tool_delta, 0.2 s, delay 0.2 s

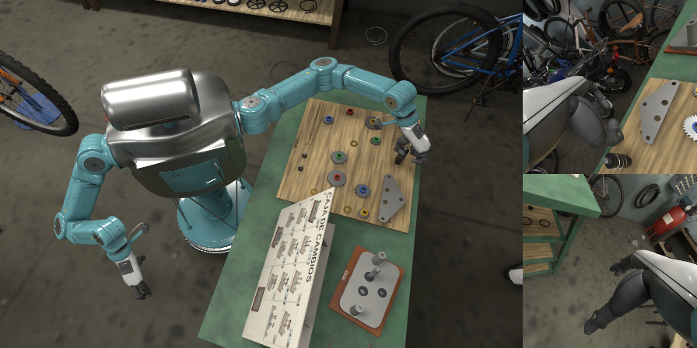R -435 1009 209, -2 100 9, 26 10 -96, 96, tips 15 -12 123, 21 106 124, 4 106 125. L 420 863 533, 2 100 -3, -71 3 70, 13, tips 17 -27 107, 17 -67 108, 6 -44 74. Base. Camera 1026, -5 87 49, 100 6 0

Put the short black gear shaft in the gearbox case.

R500500500500500500500 L403539504499499508501t500500500i500500500m500500500 B500500500
